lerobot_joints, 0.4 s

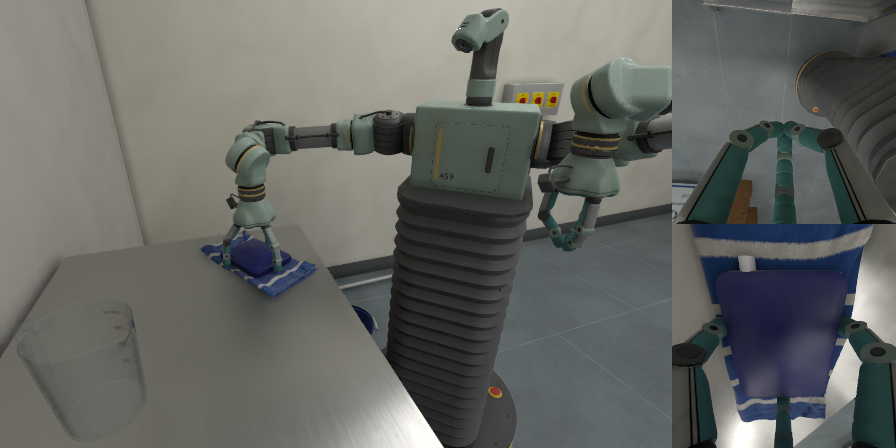R joints 73 74 -71 112 -131 114 46, 408 -418 18, 0 1 -100, -69 73 1, 127, tips 0 -73 148, 62 34 148, -61 34 148. L joints 119 48 -97 128 -101 109 -56, 359 198 168, 0 0 -100, -17 -98 0, 0, tips 0 8 146, 6 -4 147, -7 -3 147. Torso joints 345. Camera 1023 76 446, -83 -39 -41, -42 91 0
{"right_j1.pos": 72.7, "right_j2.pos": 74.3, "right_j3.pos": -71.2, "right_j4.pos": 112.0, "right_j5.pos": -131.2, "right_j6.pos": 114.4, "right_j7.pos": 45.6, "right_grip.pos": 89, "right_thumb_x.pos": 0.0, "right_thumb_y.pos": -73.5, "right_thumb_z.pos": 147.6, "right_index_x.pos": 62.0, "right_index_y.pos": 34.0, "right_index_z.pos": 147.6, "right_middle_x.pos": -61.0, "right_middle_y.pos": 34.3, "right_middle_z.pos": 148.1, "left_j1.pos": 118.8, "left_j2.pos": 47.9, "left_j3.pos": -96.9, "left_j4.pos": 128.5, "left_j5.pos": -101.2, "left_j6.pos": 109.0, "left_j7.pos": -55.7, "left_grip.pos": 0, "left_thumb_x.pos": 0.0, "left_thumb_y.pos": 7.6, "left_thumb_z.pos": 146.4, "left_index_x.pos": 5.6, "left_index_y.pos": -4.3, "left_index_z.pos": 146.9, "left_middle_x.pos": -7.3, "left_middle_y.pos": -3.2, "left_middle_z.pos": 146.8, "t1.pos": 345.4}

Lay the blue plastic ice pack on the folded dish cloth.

{"right_j1.pos": 72.4, "right_j2.pos": 74.3, "right_j3.pos": -71.3, "right_j4.pos": 111.9, "right_j5.pos": -131.3, "right_j6.pos": 114.0, "right_j7.pos": 45.6, "right_grip.pos": 78, "right_thumb_x.pos": 0.0, "right_thumb_y.pos": -57.8, "right_thumb_z.pos": 149.6, "right_index_x.pos": 40.6, "right_index_y.pos": 23.3, "right_index_z.pos": 149.4, "right_middle_x.pos": -41.5, "right_middle_y.pos": 23.8, "right_middle_z.pos": 149.8, "left_j1.pos": 118.8, "left_j2.pos": 47.9, "left_j3.pos": -96.9, "left_j4.pos": 128.5, "left_j5.pos": -101.2, "left_j6.pos": 109.0, "left_j7.pos": -55.7, "left_grip.pos": 0, "left_thumb_x.pos": 0.0, "left_thumb_y.pos": 4.4, "left_thumb_z.pos": 144.8, "left_index_x.pos": 1.4, "left_index_y.pos": -2.1, "left_index_z.pos": 143.9, "left_middle_x.pos": -2.9, "left_middle_y.pos": -0.9, "left_middle_z.pos": 144.1, "t1.pos": 345.4}
